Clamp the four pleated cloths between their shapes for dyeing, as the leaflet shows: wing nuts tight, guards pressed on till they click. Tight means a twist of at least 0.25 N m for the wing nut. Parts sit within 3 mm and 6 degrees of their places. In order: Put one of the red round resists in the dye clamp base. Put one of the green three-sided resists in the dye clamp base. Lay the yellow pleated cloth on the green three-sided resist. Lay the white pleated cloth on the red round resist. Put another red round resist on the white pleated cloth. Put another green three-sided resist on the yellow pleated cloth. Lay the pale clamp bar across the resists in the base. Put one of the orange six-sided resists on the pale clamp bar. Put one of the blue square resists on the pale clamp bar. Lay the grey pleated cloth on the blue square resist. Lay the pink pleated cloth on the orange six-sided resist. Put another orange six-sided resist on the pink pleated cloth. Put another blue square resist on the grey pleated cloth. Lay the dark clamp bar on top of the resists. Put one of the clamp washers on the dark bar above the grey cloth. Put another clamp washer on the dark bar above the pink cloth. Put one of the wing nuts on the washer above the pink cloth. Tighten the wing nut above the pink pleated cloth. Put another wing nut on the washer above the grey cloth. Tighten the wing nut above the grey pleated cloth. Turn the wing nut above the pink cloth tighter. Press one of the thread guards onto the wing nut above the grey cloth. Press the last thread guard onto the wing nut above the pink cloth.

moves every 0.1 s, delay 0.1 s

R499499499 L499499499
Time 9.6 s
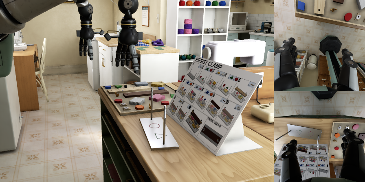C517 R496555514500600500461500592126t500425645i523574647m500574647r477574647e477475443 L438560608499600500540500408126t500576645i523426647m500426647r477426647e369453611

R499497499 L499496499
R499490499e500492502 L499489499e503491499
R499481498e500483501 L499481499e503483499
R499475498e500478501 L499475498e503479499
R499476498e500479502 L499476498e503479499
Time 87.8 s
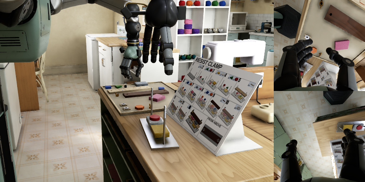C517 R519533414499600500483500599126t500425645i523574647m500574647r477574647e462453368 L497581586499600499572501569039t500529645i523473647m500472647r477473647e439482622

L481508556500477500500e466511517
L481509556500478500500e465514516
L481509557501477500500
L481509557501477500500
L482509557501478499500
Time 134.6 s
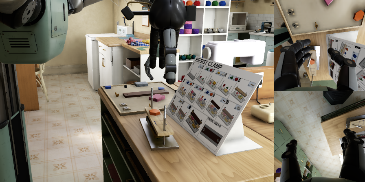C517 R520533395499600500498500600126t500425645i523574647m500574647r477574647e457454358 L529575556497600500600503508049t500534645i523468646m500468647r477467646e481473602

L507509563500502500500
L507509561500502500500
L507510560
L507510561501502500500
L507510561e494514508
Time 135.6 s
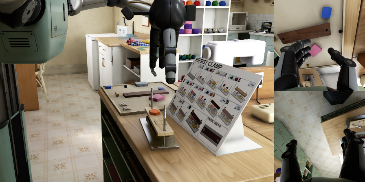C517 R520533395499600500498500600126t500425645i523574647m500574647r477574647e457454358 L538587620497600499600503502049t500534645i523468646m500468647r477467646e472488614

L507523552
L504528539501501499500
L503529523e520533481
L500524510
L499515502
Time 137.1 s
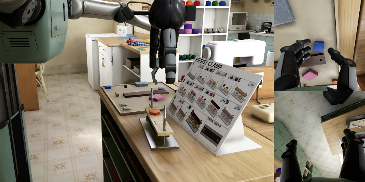C517 R520533395499600500498500600126t500425645i523574647m500574647r477574647e457453358 L541604641497600499600503500049t500534645i523468646m500468647r477467646e482504605

hold
hold
L499505499
L499511498
L498515498501500500500
L498516499
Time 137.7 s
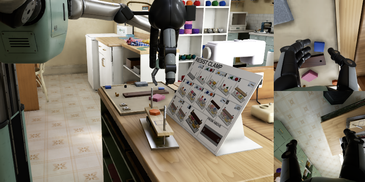C517 R520533395499600500498500600126t500425645i523574647m500574647r477574647e457454358 L541609641497600500600503500049t500534645i523468646m500468647r477467646e483507603

L498513500
L499507499
L499502499
hold
hold
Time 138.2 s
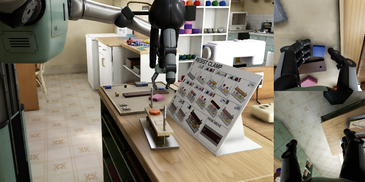C517 R520533395499600500498500600126t500425645i523574647m500574647r477574647e457453358 L541613641497600500600503500048t500534645i523468646m500468647r477467646e484511601

Lt500497500i500503500m500504500r500503500
Lt500493500i500507500m500507500r500507500
Lt500490500i500510500m500510500r500510500
Lt500498500i500501500m500501500r500501500
Lt500496500i500502500m500502500r500502500
Lt500492498i500504499m500504499r500504499
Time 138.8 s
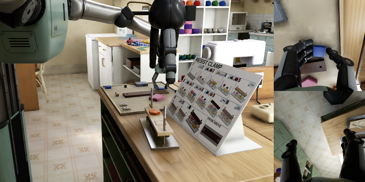C517 R520533395499600500498500600126t500425645i523574647m500574647r477574647e457454358 L541613641497600500600503500036t500528645i523473647m500474647r477473647e484511601

Lt500489498i500506499m500507499r500506499
hold
Lt500492498i500504500m500507499r500505499
Lt500492498m500508498r500506499
hold
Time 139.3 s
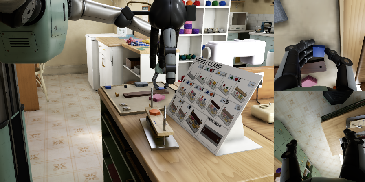C517 R520533395499600500498500600126t500425645i523574647m500574647r477574647e457454358 L541613641497600500600503500031t500524644i523480646m500475647r477476646e484511601

Li500502500m500509498
hold
L498495499
L498488499
L498476497
L498462492
L496455481
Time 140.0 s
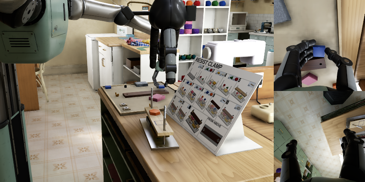C517 R520533395499600500498500600126t500425645i523574647m500574647r477574647e457453358 L541606640497600500600503500031t500524645i523482646m500475647r477476646e481502607

L494456465
L493463452500499500500
L494473445499498501500
L494481441499498501500
L494484439e499485499
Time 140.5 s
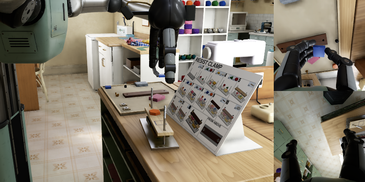C517 R520533395499600500498500600126t500425645i523574647m500574647r477574647e457453358 L539586618498600500600502501031t500524645i523482646m500475647r477476646e470491615

L493485439500499500500e503484496
L493484440500498500500e507485493
L493485440499498501500e512484489
L493485439e516487486
L493486440499499500500e517484483
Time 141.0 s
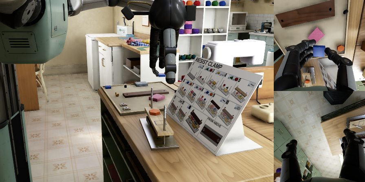C517 R520533395499600500498500600126t500425645i523574647m500574647r477574647e457453358 L535578586498600501600502504031t500524645i523482646m500475647r477476646e473482612

L493486439499498500500e520484479
L493486440e522486476
L493487439500498500500e524486472
L493488440500498500500e524484468
L493489439e524486466
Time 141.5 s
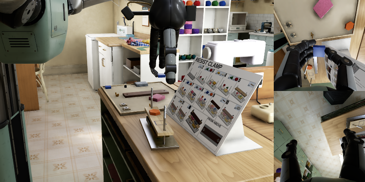C517 R520533395499600500498500600126t500425645i523574647m500574647r477574647e457454358 L532572553498600501600502508031t500524645i523482646m500475647r477476646e484473598

L493490439499499500500e524491464
L493491439499498500500
L493493440499498500500e523495458
L493495439499498500500e520488451
L493497438e518491449
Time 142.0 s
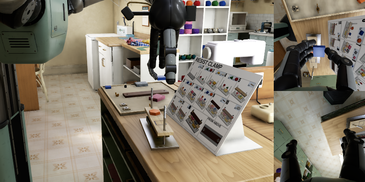C517 R520533395499600500498500600126t500425645i523574647m500574647r477574647e457454358 L528567519498600501599502511031t500524645i523482646m500475647r477476646e496468576

L493498440500499500500e517499450
L493500441500498500500e515504450
L493504441499498500500e513508447
L494518453e511516457
L496537472e510525470
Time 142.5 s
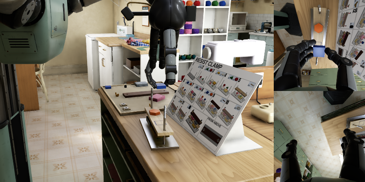C517 R520533394499600500498500600126t500425645i523574647m500574647r477574647e457453358 L525569487498600501599502513031t500524645i523482646m500475647r477476646e503470550

L498548490
L500544499e508534494
L499534502
L498522502
L498510501
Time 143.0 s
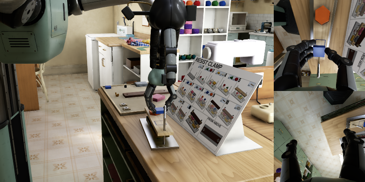C517 R520533395499600500498500600126t500425645i523574647m500574647r477574647e457453358 L524590482497600500599503513031t500524645i523482646m500475647r477476646e507485545

L499503501
hold
hold
hold
hold
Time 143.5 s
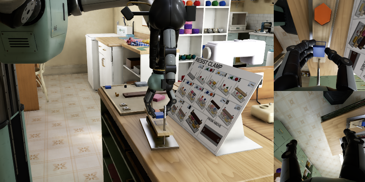C517 R520533395499600500498500600126t500425645i523574647m500574647r477574647e457453358 L524592482498600500599502513031t500524645i523482646m500475647r477476646e507485545

hold
L499499502
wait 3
L500504502
L500509502500501500500
L500512501500502500500
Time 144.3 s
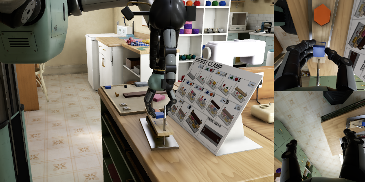C517 R520533395499600500498500600126t500425645i523574647m500574647r477574647e457453358 L525594482498600500599502513031t500524645i523482646m500475647r477476646e507487545

L500511501
L499508501
L499505501
hold
hold
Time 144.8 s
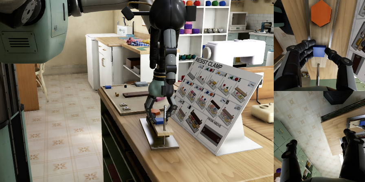C517 R520533395499600500498500600126t500425645i523574647m500574647r477574647e457453358 L525598482498600500599502512031t500524645i523482646m500475647r477476646e507489544

hold
Lt500494498m500506498r500504499
Lt500498500m500502500r500501500
Lt500501500m500499500r500499500
Li500499500
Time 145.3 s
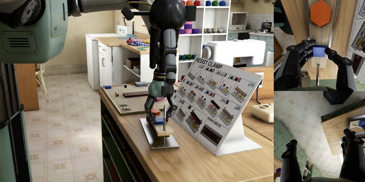C517 R520533395499600500498500600126t500425645i523574647m500574647r477574647e457453358 L525598482498600500599502512032t500525645i523482646m500475647r477475647e507489544

Lt500501500i500498500m500499500r500499500
Lt500501500m500499500r500499500
Lt500503500i500496500m500497500r500497500
Lt500508500i500491501m500494500r500494500
Lt500507500i500490501
Lt500505500m500497500r500497500
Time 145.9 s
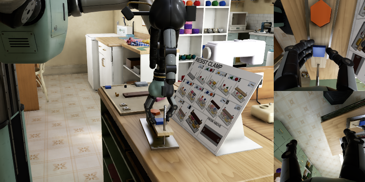C517 R520533395499600500498500600126t500425645i523574647m500574647r477574647e457453358 L525598482498600500599502512045t500532645i523473647m500469647r477469647e507489544

Lt500502500i500495500
hold
hold
hold
L499492501t500503500i500497500m500497500r500497500
L499482501t500507500i500493500m500494500r500493500
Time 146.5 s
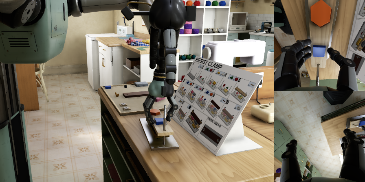C517 R520534395499600500498500600126t500425645i523574647m500574647r477574647e457453358 L525597482498600500599502512047t500533645i523469647m500468647r477469647e507489544

L499466501t500510500i500490500m500491500r500490500
L498453502t500510500i500490500m500491500r500490500
L498444505500499500500
L497444512500497500500t500505500e491466514
L496458530500492500500e488468528
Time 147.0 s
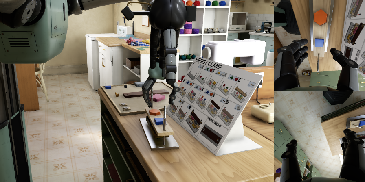C517 R520533395499600500498500600126t500425645i523574647m500574647r477574647e457453358 L525576483498600500599502513067t500543645i523458647m500459647r477458647e504474550

L495476549500487501500e486476541
L494494560500484501500e485488550
L494505563500483500500
L494509564500483500500
L494509563500483500500
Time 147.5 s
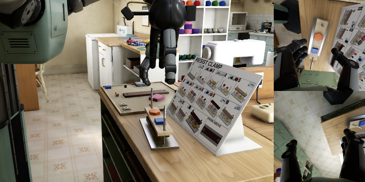C517 R520533395499600500498500600126t500425645i523574647m500574647r477574647e457454358 L523569511498600499592502538069t500544645i523458647m500458647r477457647e495469578

L493509562501483500500
L493509562501483500500e474508543
L494509563500483500500e470508542
L494509562500484500500e469510538
L494510563501483500500
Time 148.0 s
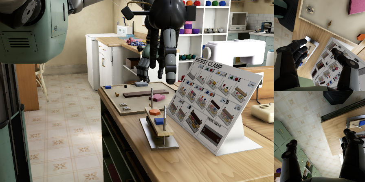C517 R520533395499600500498500600126t500425645i523574647m500574647r477574647e457454358 L520574548499600499574502568069t500544645i523458647m500458647r477457647e480474604

L494509563501483500500
L494509563500483500500
L493509561500483500500
L493509562501483500500
L494509563501483500500
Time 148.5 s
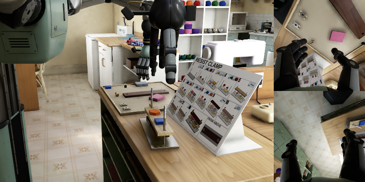C517 R520533395499600500498500600126t500425645i523574647m500574647r477574647e457454358 L517580582499600499548502587069t500545645i523458647m500458647r477457647e460483620

L494509563501483500500
L493509562501483500500
L494509561501483500500
L494509560501483499500e486506505
L494508560501483499500
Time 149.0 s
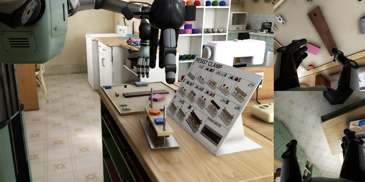C517 R520533395499600500498500600126t500425645i523574647m500574647r477574647e457454358 L515585613499600499521502598069t500545645i523458647m500458647r477457647e447489627

L494508561501483500500
L494509562501483500500
L495509561501483500500
L494512559501484500500
L494515556501484500500
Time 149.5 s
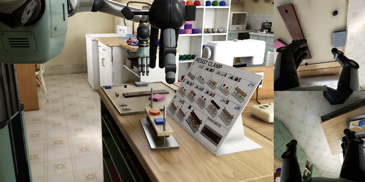C517 R520533395499600500498500600126t500425645i523574647m500574647r477574647e457454358 L512590646499600499489501599069t500545645i523458647m500458647r477457647e448492626

L496521544501488500500e522517493
Re502500502 L497524528502492499500e520520493
L498521513
L499514503
L498507499500500500500
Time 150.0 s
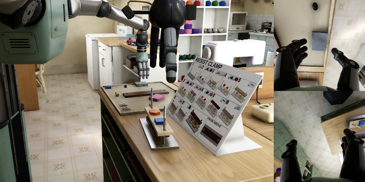C517 R520533395499600500498500600126t500425645i523574647m500574647r477574647e457454358 L511602663499600500473500596069t500545645i523458647m500458647r477457647e456499623

L499500498
hold
hold
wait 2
L499498498
L499498497
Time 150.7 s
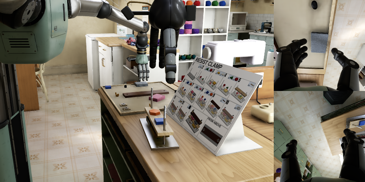C517 R520533395499600500498500600126t500425645i523574647m500574647r477574647e457454358 L511603663499600499473500596069t500545645i523458647m500458647r477457647e456500623

hold
hold
hold
L499505499501500500500
L498511499
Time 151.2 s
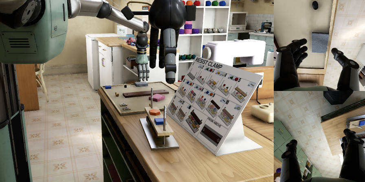C517 R520533395499600500498500600126t500425645i523574647m500574647r477574647e457454358 L511604663499600500473500596069t500545645i523458647m500458647r477457647e456500623

L498515498
L499516499
L499513499
L499507499
L499502499
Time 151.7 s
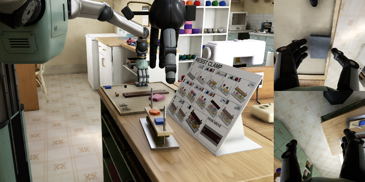C517 R520533395499600500498500600126t500425645i523574647m500574647r477574647e457454358 L511611663499600500473500596069t500545645i523458647m500458647r477457647e458504622

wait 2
Lt500498500i500502500m500501500r500502500
Lt500495500i500505500m500505500r500505500
Lt500491500i500509500m500508500r500509500
Lt500489500i500511500m500511500r500511500
Lt500497500i500502500m500501500r500502500
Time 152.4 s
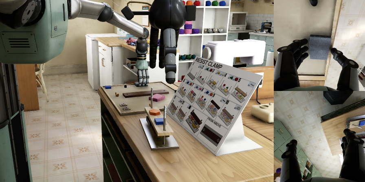C517 R520533395499600500498500600126t500425645i523574647m500574647r477574647e457454358 L511611663499600500473500596059t500540645i523463647m500463647r477463647e458504622

Li500501500m500501500r500501500
Lt500497500i500501500m500502500r500501500
Lt500492499i500504500m500505499r500505500
Lt500488498i500507499m500507499r500507499
Lt500488498m500507499
Lt500488498i500507499m500507499r500507499
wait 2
L499491499
L499481498
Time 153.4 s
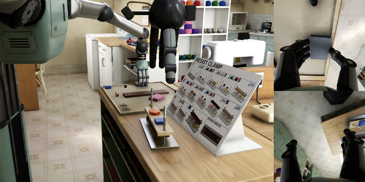C517 R520533395499600500498500600126t500425645i523574647m500574647r477574647e457454358 L511610663499600500473500596052t500536645i523467647m500467647r477467647e458503622

L500467493500501499500
L501457484500504499500
L504456468500508500500
L507463454500512501500
L510473444500515501500
